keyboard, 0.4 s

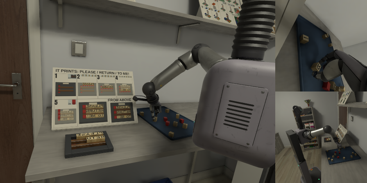R 134 348 880, 15 99 -8, 45 0 90, 17, tips 12 19 104, 12 60 105, 6 37 62, -8 34 56. Base. Camera 379, 2 23 97, 99 -10 0

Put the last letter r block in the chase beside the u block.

> x6 thumb 0 3 0 index 0 -4 0
